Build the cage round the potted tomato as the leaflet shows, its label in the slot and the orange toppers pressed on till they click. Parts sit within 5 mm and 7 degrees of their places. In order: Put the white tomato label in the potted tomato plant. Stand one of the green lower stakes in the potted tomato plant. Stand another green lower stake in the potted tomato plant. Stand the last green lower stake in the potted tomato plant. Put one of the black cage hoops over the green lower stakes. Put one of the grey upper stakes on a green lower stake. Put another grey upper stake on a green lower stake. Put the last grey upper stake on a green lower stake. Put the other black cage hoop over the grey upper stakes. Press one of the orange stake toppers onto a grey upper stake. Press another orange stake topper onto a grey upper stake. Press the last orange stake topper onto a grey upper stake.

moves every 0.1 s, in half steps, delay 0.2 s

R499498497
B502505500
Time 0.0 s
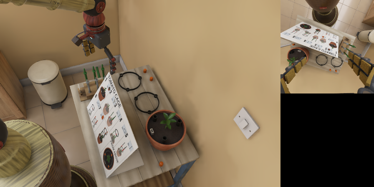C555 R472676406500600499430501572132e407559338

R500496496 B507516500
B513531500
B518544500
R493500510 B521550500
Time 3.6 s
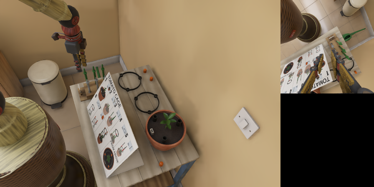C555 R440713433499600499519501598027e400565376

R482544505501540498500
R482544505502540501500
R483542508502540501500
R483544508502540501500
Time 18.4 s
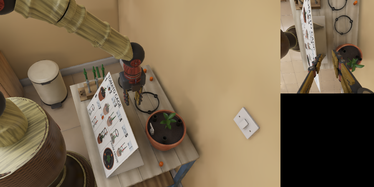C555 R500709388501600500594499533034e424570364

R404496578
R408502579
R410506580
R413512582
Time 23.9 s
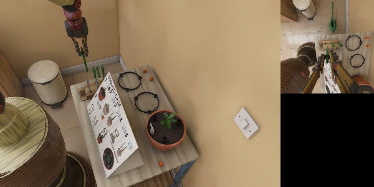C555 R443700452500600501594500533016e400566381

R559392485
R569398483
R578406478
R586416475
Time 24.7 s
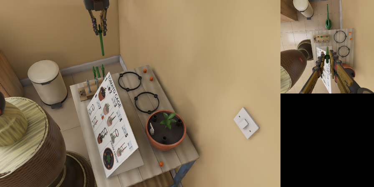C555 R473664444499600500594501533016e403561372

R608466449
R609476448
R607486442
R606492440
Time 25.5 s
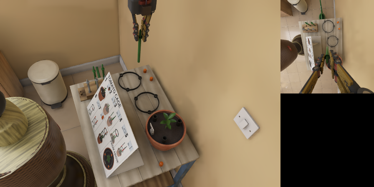C555 R516657423499600500594501533016e425568373

R592526427
R588532425
R585540426
R581548427
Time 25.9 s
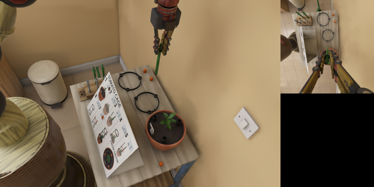C555 R535662409499600500594501533016e439574371

R574556428
R567564429
R559572432
R552582438
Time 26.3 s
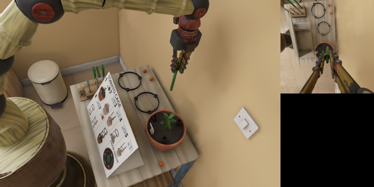C555 R551674394499600500594501533016e451583368

R542592444
R533598456
R519592471
R509578484
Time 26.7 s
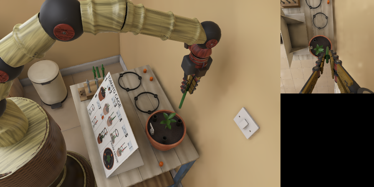C555 R561692382499600500594501533016e462593364

R501556494
R496532498
hold
R495500502501500498500
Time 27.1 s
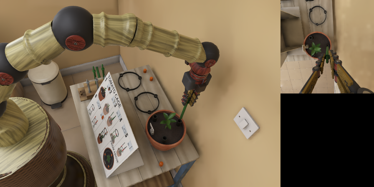C555 R563705380499600500594501533016e465597363

R497496501
hold
hold
hold
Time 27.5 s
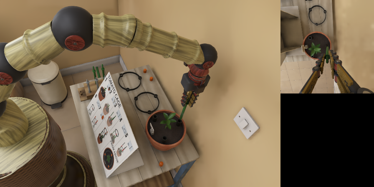C555 R562705380500600500594500533016e465597363

R497494503
R494494504
hold
hold
hold
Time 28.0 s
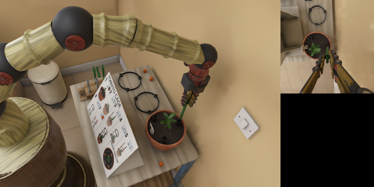C555 R562705381500600500594500533016e465597364

R497502497
R496510494
R495520496
R496524498
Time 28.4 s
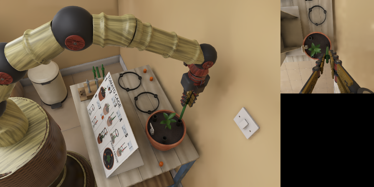C555 R562707380500600500594500533016e465598363

R496528500
R496530500
R496532500
R498532499
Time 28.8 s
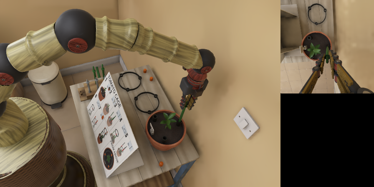C555 R562713380500600500594500533016e467600363

R498524499
R496516498
R496504500
hold
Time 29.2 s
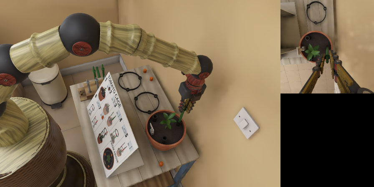C555 R562719380500600501594500533016e468602364

R497496501498500499500
hold
hold
R496496498500500500518
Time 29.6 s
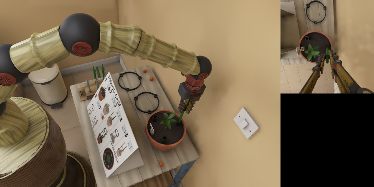C555 R562719380500600500594500533016e468603364

hold
hold
hold
hold
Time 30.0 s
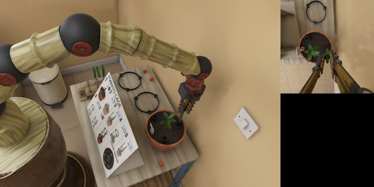C555 R562719380500600500594500533016e468602364

hold
hold
hold
R497488501
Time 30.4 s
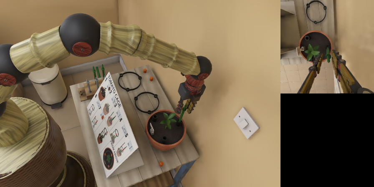C555 R562719380500600500594500533034e468602364

R497474501
R497458501
R496444500
R495438502
